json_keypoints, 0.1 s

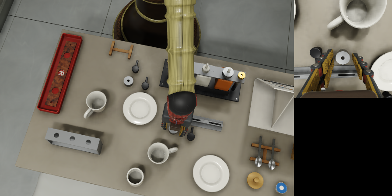R 640 479 31, 0 0 -100, 38 -92 0, 47. Camera 965 582 1221, -29 -19 -94, -57 82 0
{"arm": {"points": [639.3, 479.2, 151.0, 626.9, 510.0, 30.9, 652.6, 447.7, 31.1]}}

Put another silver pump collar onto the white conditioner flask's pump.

{"arm": {"points": [639.3, 479.2, 151.1, 630.5, 501.2, 31.0, 648.9, 456.4, 31.2]}}
